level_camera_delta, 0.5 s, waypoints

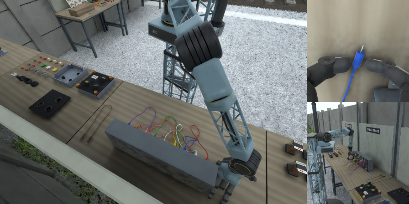R 342 845 155, 0 100 0, -48 0 -88, 23, tips 0 -24 158, 30 124 158, 0 22 160, -30 125 157. Camera 855, -2 78 62, 100 3 0

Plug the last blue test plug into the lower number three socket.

R501507499500500500486t500507500i500500499m500492500r500500500
